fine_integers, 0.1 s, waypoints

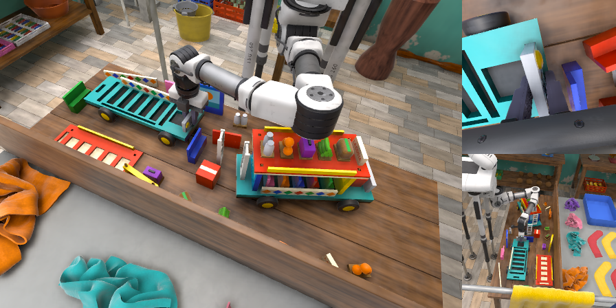R 477 -253 80, 0 0 -100, 8 100 0, 19. Base. Camera 994 21 721, -55 -13 -82, -32 94 6
47719,-25336,7955,-1255,-31382,35,1852,0,0,0

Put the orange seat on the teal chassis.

47716,-25336,8951,-1249,-31471,-27,1852,-30,-16,0
